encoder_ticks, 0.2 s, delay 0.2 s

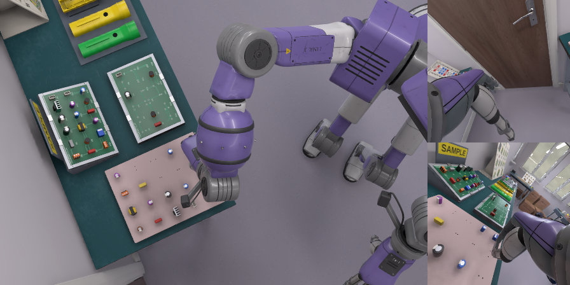R joints -19 135 27 94 98 -92 156, 471 -419 842, -2 -4 -100, -55 -84 4, 6, tips 15 31 124, 15 61 125, 7 44 68, -10 40 59. L joints 123 22 -59 113 60 -115 75, 502 20 1020, 0 0 -100, -100 0 0, 96, tips 15 12 123, 21 -106 124, 4 -106 125, -13 -107 122. Torso joints 300. Base. Camera 639 -280 2048, -18 -9 -98, -53 85 2
1830,3580,2359,3123,3165,1006,3818,6,15,31,124,15,61,125,7,44,68,-10,40,59,3445,2295,1381,3335,2734,739,2897,96,15,12,123,21,-106,124,4,-106,125,-13,-107,122,300,0,0,2048

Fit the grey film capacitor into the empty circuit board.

1868,3495,2296,3019,3098,1018,3658,0,16,39,122,16,55,124,7,44,64,-10,42,58,3445,2295,1381,3336,2734,739,2897,96,15,12,123,21,-106,124,4,-106,125,-13,-107,122,300,0,0,2048
